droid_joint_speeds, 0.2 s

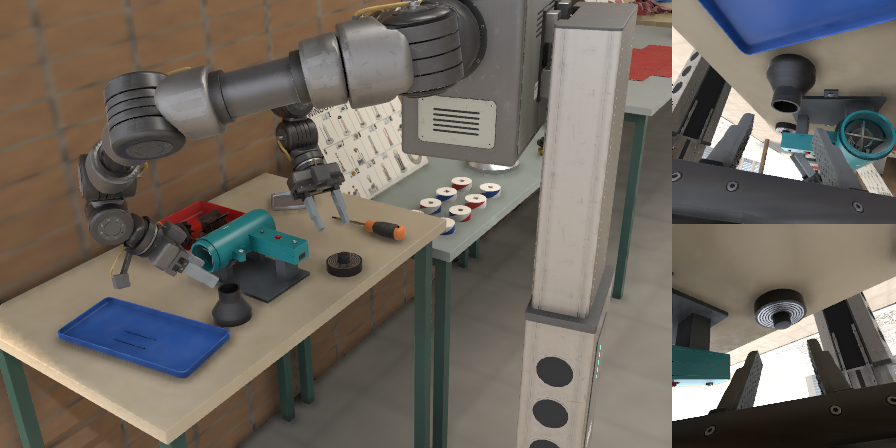R joints 69 19 -103 79 -63 29 5, 389 -76 92, -58 41 -70, -58 -82 0, 50. L joints 81 31 -124 67 -45 52 9, 498 233 113, -41 -57 -71, 82 -57 -1, 64. Torso joints 885. Base. Camera -276 1201 791, 41 -80 -44, -90 -44 -4

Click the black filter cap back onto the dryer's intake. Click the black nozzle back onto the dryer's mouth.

[-0.03, -0.01, -0.02, -0.03, 0.02, -0.01, -0.03, 0.55, -0.04, -0.01, 0.02, 0.00, 0.02, -0.03, 0.01, 0.42, -0.001, 0.000, 0.000, 0.00]
